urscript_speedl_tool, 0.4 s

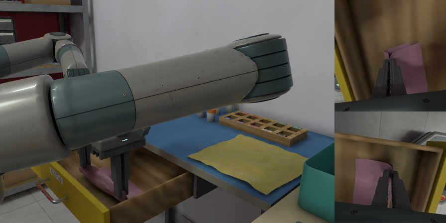R -115 433 672, 0 100 0, -75 0 -66, 8. L -249 433 825, 0 100 0, 75 0 66, 3. Base. Camera 1155, 0 30 95, 100 -1 0

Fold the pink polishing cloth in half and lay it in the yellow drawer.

speedl(in_tool([0.001, 0.056, 0.047, 0.00, 0.00, 0.00]), a=5) # right
rq_move(244) # right
speedl(in_tool([-0.001, -0.054, 0.047, 0.00, 0.00, 0.00]), a=5) # left
rq_move(243) # left
set_base([0.000, 0.000, 0.000])
